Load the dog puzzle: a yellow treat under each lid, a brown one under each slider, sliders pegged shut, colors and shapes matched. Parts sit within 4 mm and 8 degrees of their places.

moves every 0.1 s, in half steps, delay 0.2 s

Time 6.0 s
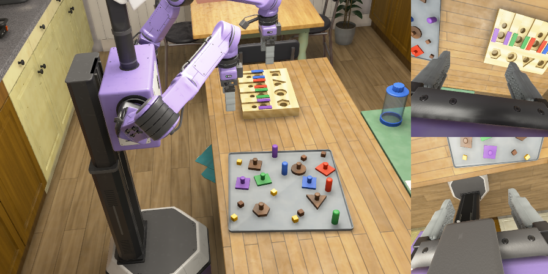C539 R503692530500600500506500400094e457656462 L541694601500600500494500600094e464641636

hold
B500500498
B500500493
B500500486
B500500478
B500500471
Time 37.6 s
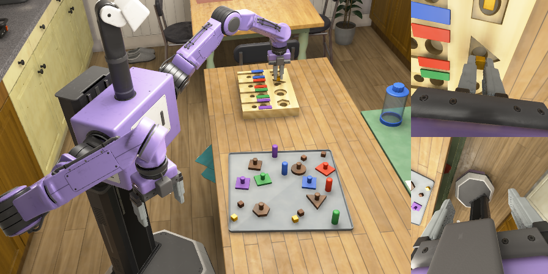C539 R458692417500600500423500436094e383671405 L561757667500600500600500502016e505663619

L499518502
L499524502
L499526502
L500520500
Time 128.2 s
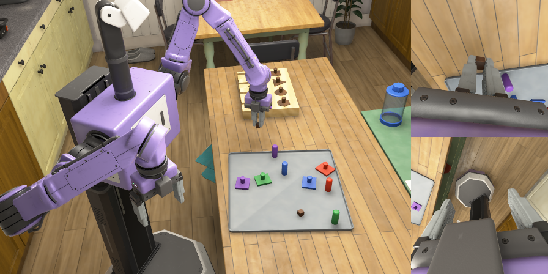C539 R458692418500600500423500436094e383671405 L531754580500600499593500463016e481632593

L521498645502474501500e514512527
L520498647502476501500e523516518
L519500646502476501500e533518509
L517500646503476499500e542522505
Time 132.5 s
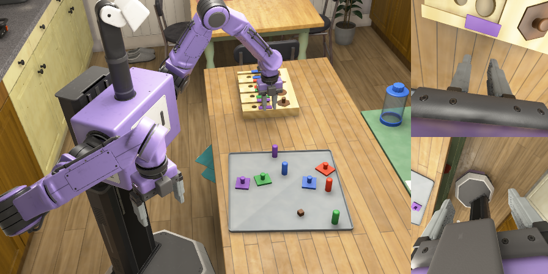C539 R458692418500600500423500436094e383671405 L544755603500600501599500512030e494638578

L513502358497488501500
L514500356497488501500
L514500356497490501500e481518420
L514500356500490500500e480522422
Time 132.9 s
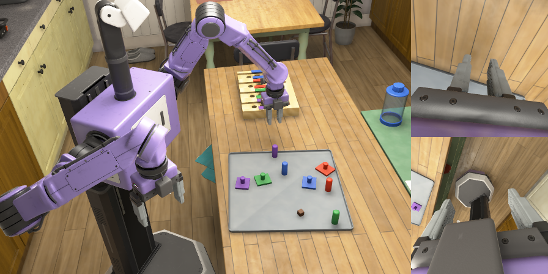C539 R458692417500600500423500436094e383671405 L547755579500600500598500518030e492638564

L514500356500490500500e484520437
L514500356498490499500e492516461
L513500358497490501500e503512479
L515500358497490501500e511514490
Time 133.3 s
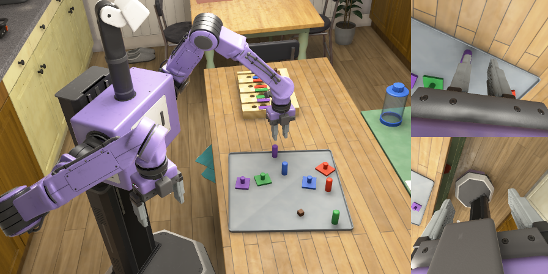C539 R458692417500600500423500436094e383671405 L549755555500600501597500524030e488642551

L515500358498490499500e520518492
L515500358498490499500e521524484
L513498358498490499500e525530481
L513498358498488499500e532538480
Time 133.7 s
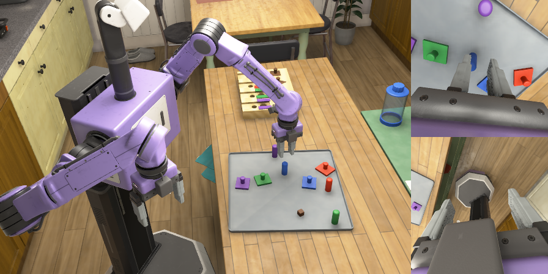C539 R458692418500600500423500436094e383671405 L551755531500600501596500530030e490644547

L513500358498488499500e536546480
L515500358498488499500e537554473
L514500360498490499500e534564465
L512502368498490499500e533570465
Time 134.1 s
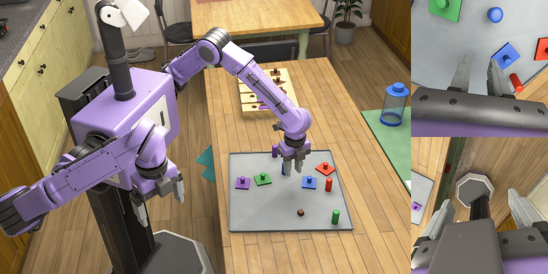C539 R458692417500600500423500436094e383671405 L553755507500600501593500536030e494650544

L510502383498490499500e533572469
L508504409498490499500e529564476
L508504437498492499500e520550481
L506504465
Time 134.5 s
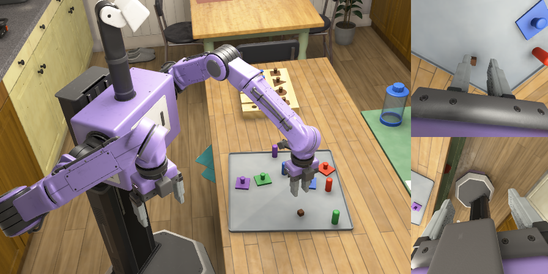C539 R458692417500600500423500436094e383671405 L555755485500600500591500541030e500662538

hold
hold
L500500500500500500500
hold
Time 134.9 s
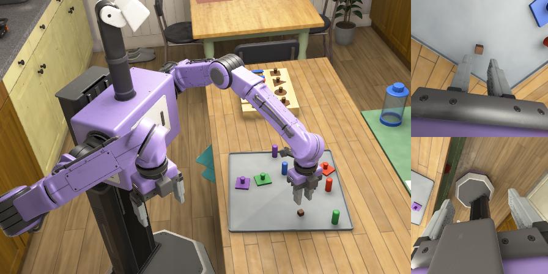C539 R458692417500600500423500436094e383671405 L556756479500600500590500543030e502668535

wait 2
L497526501500502500500
L497550501
L497566501
L500564500500502500500
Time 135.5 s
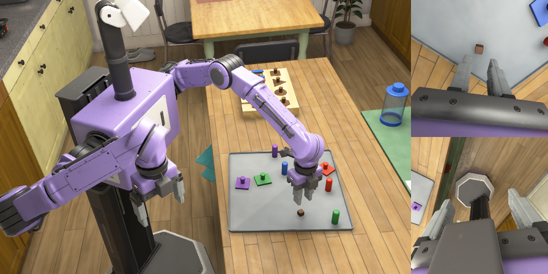C539 R458692417500600500423500436094e383671405 L556756479500600500590500543030e503669535

L500554500e516532499
L500540500e516526503
L500524500e513516506
L500514500
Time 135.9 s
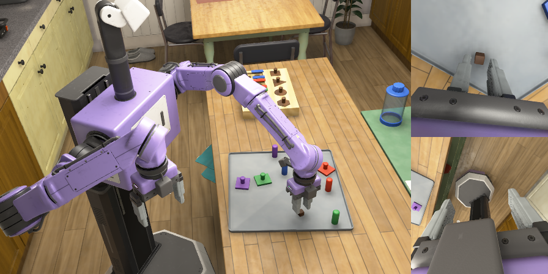C539 R458692417500600500423500436094e383671405 L556767479500600500591500542030e504674534

hold
hold
hold
L500500500500500500483
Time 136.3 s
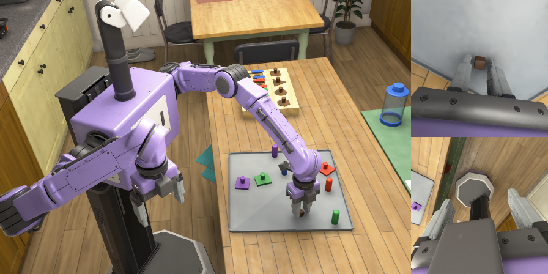C539 R458692417500600500423500436094e383671405 L556771479500600500591500542030e506677534

hold
hold
hold
hold
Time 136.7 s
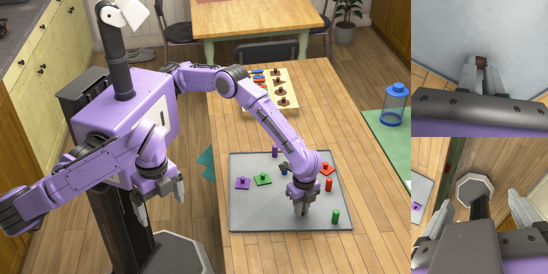C539 R458692417500600500423500436094e383671405 L556771479500600500591500542016e506677534

hold
L500476504500502500500
L499450511500504500500
L497424534500506500500
L492416563500508500500
L490426595500510500500
L487442620500512500500
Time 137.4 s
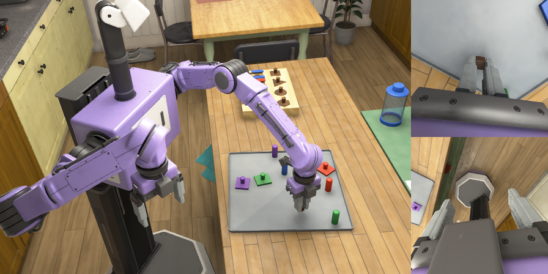C539 R458692417500600500423500436094e383671405 L556764481500600500591500540016e505671536

L486464635500512500500
L484478641499510502500
L482490644501510503500
L484496645502510501500
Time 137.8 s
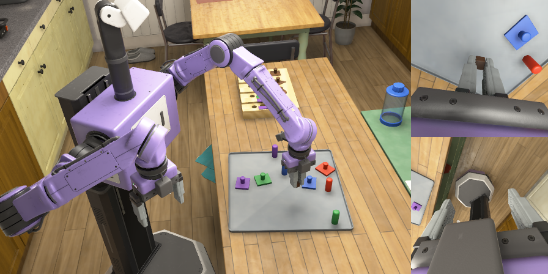C539 R458692417500600500423500436094e383671405 L554754498501600500594499535016e503654549

L484500645502512501500
L484500645502512501500
L484500645502512501500
L484500645502510501500
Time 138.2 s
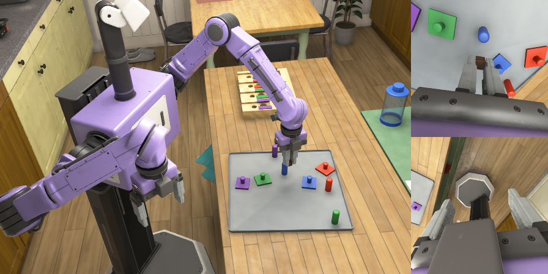C539 R458692417500600500423500436094e383671405 L551752522501600499596500529016e501645565

L484502645502510501500
L484502645502512501500
L484502645500512500500
L484502645500512500500
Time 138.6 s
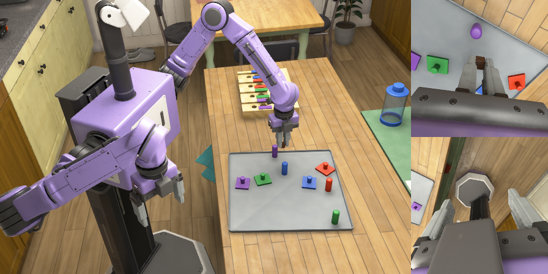C539 R458692417500600500423500436094e383671405 L549752546500600500597500523016e497640581

L484502645502510501500
L484502645502510501500
L484500645502510501500e461500568
L484500645502510501500e464490529
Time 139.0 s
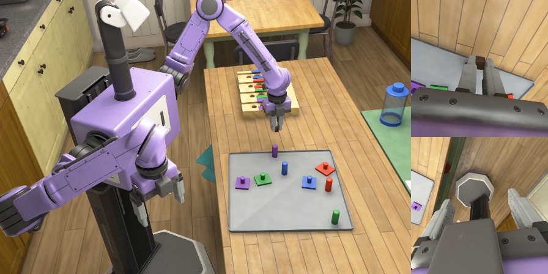C539 R458692418500600500423500436094e383671405 L546752571501600499599500516016e492639597

L485502648502510501500e472484498
L485502646503512499500e485486486
L486502644503512499500e492494494
L487504638503510499500e499500506
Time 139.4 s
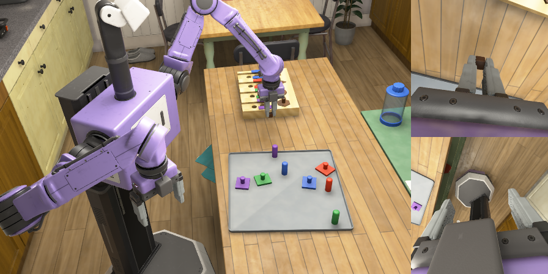C539 R458692418500600500423500436094e383671405 L543753594500600499599500510016e486638605

L488508623502508501500e504508515
L489514601502506501500e510512516
L493520565e516514508
L495524533e521512499
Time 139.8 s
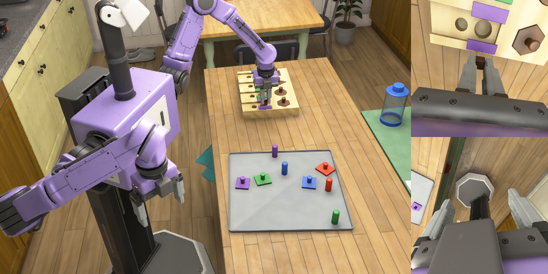C539 R458692417500600500423500436094e383671405 L541753617500600499600500504016e485637606

L499518511e516506494
Le511502496
hold
hold
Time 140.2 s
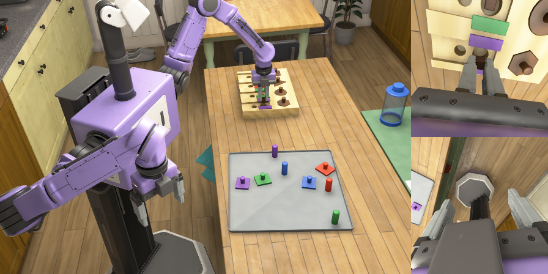C539 R458692418500600500423500436094e383671405 L540757625500600500600500502016e487639607

hold
hold
L500518500500502500500e515508496
L500536500e528516491
L500542500e531520495
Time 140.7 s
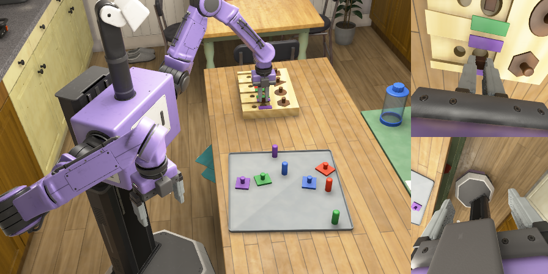C539 R458692418500600500423500436094e383671405 L540757626500600500600500503016e488639607

L502536501e524516500
L502524501e514510502
L500514500
hold
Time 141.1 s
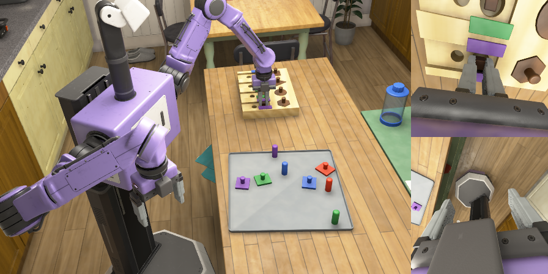C539 R458692417500600500423500436094e383671405 L540763625500600500600500502016e492642606

L500502500500500500505
hold
hold
hold
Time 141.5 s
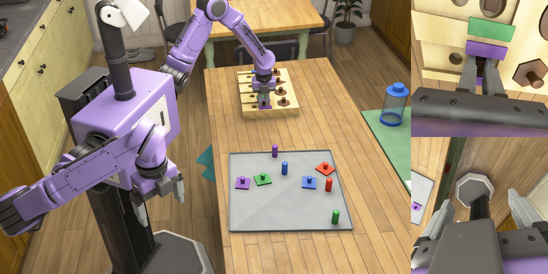C539 R458692417500600500423500436094e383671405 L540765626500600500600500502017e494643606

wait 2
L500478496e490486484
L502456486e483474465
L512446452501496498500e485468444
L522450417500490500510e492470429
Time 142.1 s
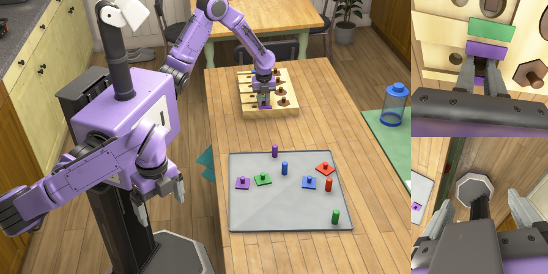C539 R458692418500600500423500436094e383671405 L540764626500600500600500502021e493643606

L530464386500484500500e503478419
L535478372500480500500e509488416
L535488366500478500500e513496413
L536492364498478499500e513502413
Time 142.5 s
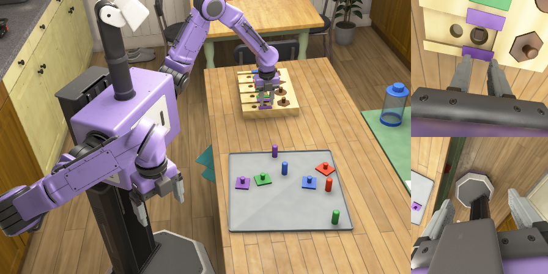C539 R458692418500600500423500436094e383671405 L543756614500600500600500506031e492638595

L536494364497478501500
L537496363497476501500
L537498363498476499500
L537498363498476499500
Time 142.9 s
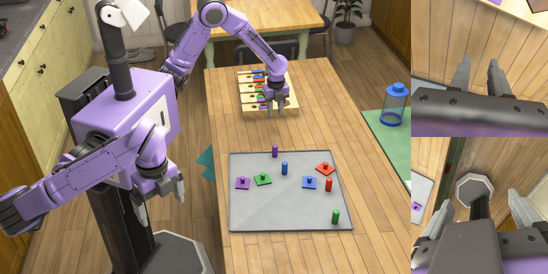C539 R458692418500600500423500436094e383671405 L550754592500600501598500519031e494637580

L537498363498476499500
L537498363500476500500
L537496363500476500500
L537496363498478499500
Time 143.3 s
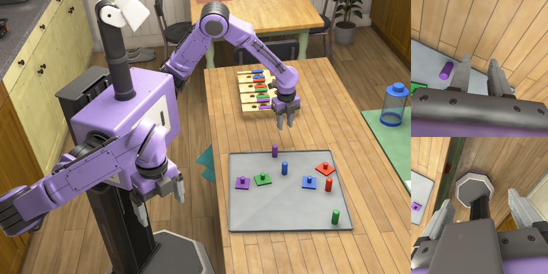C539 R458692417500600500423500436094e383671405 L556754569500600500595500533031e495640566

L537496363498478499500
L537498363498476499500e507546430
L537498363498476499500e509552431
L534498363498476499500e515554445
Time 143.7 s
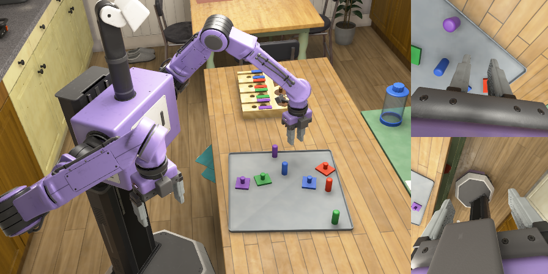C539 R458692417500600500423500436094e383671405 L562753546500600501589499545031e497646553

L532498373498478499500e523550462
L529498388498478499500e525550472
L524498414498480499500e524542483
L519498438498484499500e521532492
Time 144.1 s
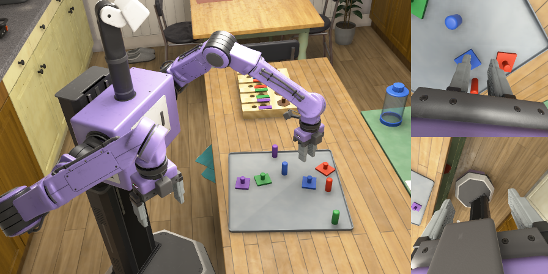C539 R458692417500600500423500436094e383671405 L568753523500600501582500557031e499655543

L511498463500490500500e513518500
hold
hold
hold
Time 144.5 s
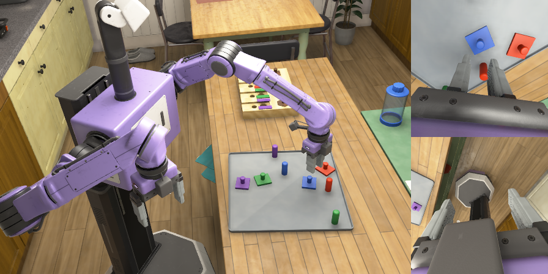C539 R458692417500600500423500436094e383671405 L572752510500600500576500565031e502661541

hold
hold
hold
L501500503
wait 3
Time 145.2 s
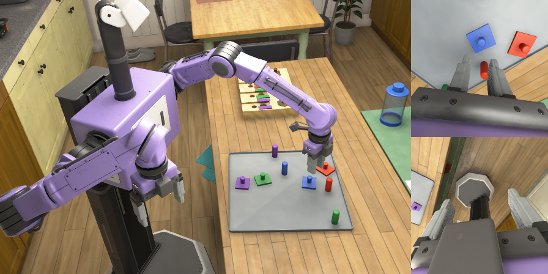C539 R458692417500600500423500436094e383671405 L572752510500600500576500565031e503661541

hold
L489522513
L480548524
L480574524
L489582515
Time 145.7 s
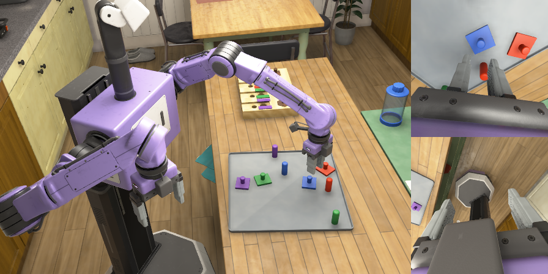C539 R458692417500600500423500436094e383671405 L571754511500600500576500565031e503661541

L496570505
L499550502
L500526500
L499510502498500499500
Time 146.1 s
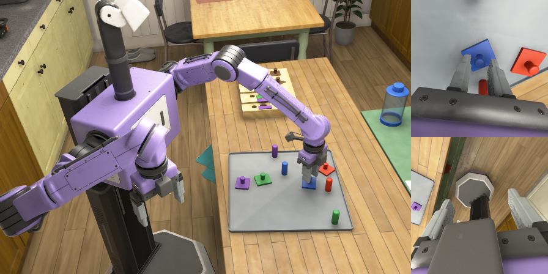C539 R458692417500600500423500436094e383671405 L569767513500600500576500565031e505664541

hold
L500500500500500500469
L500500500500500500500
hold
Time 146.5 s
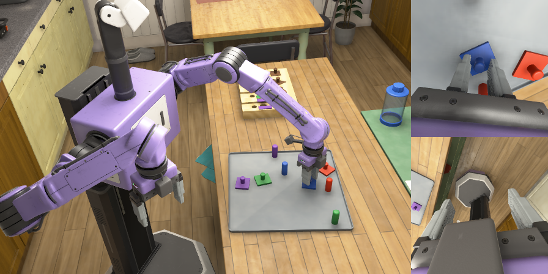C539 R458692417500600500423500436094e383671405 L569769514500600500576500565029e505666540

L500500500
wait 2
L499476502500504500500
L497450510500510500500
L492424531500518500500
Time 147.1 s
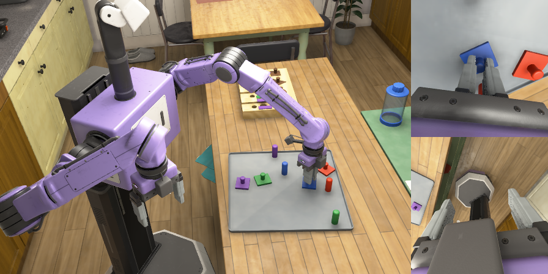C539 R458692417500600500423500436094e383671405 L569769513500600500576500565016e505666540

L485416559500524500500
L476426591500526500500e469422552
L470442614500528500500e469424560
L467464628501528503500
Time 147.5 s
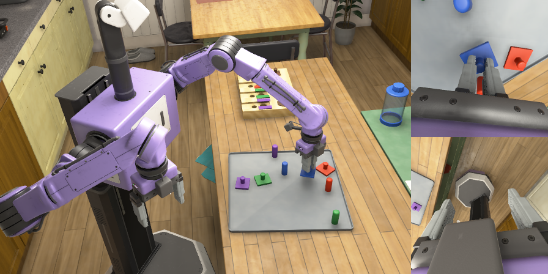C539 R458692417500600500423500436094e383671405 L568757519501600500582500557016e503658544

L465478634501528503500
L465490638502528501500
L465496638502528501500
L463500637502528501500
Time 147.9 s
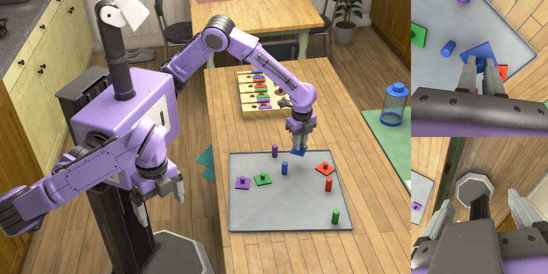C539 R458692417500600500423500436094e383671405 L562751540500600499590500543016e498646556

L463502637502528501500
L465502638500528500500
L465500638500528500500
L465500638500528500500e478484583
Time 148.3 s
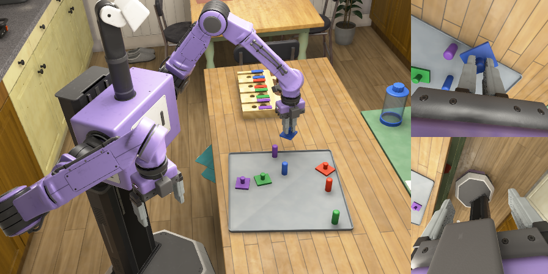C539 R458692417500600500423500436094e383671405 L556750564500600500596500528016e495639570

L463500637502528501500
L465500638502528501500
L466502637502528501500
L465502638502528501500e476500564
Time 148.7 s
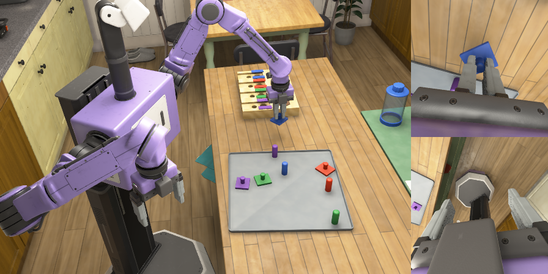C539 R458692418500600500423500436094e383671405 L551750587500600499599500512016e492636585

L465502638502528501500e483500541
L465500638502528501500e491500524
L465498638503526499500e497504521
L465498638503526499500e503508521
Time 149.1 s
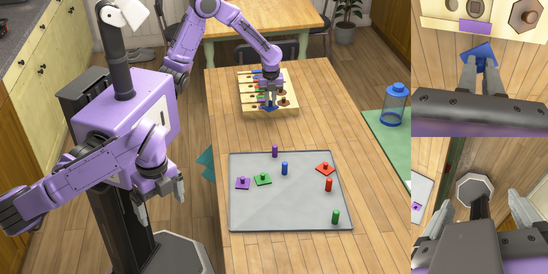C539 R458692418500600500423500436094e383671405 L545751610500600499600500495016e487636597

L465498638502528501500e507512523
L467498639502528501500e515518525
L467500639500528500500e519522529
L467500639501528498500e521526535
